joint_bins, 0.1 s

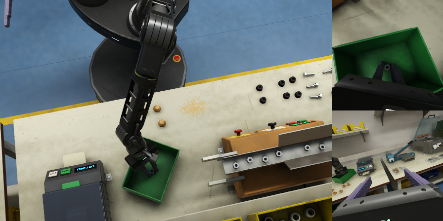R joints 31 -15 -10 143 80 54 39, 451 -261 280, 81 51 -28, 54 -84 4, 110. L joints 14 36 -10 96 -56 38 94, 542 481 21, 12 39 -91, 96 -29 0, 24. Torso joints 543. Camera 704 634 1337, -28 -17 -94, -54 84 1

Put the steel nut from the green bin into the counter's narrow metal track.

128 128 128 128 128 128 128 255 128 128 128 128 128 128 128 39 128
